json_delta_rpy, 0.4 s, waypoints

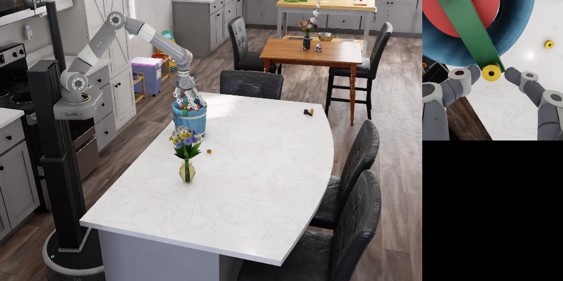R 636 117 247, 0 0 -100, 79 -61 0, 33, tips 0 -30 176, 30 124 157, 0 27 178, -30 120 161. Base. Camera 918 -2247 1234, -5 89 -46, 100 5 -1

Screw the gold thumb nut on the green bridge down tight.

{"arm": {"position": {"x": -0.2, "y": 0.8, "z": 0.4}, "rotation": {"roll": -0.1, "pitch": 0.0, "yaw": 1.9}, "thumb": {"thumb_x": 0.0, "thumb_y": 0.3, "thumb_z": -0.5}, "index": {"index_x": 0.0, "index_y": -0.7, "index_z": 0.8}, "middle": {"middle_x": 0.0, "middle_y": 0.7, "middle_z": -0.6}, "ring": {"ring_x": 0.0, "ring_y": 3.3, "ring_z": -3.3}}}
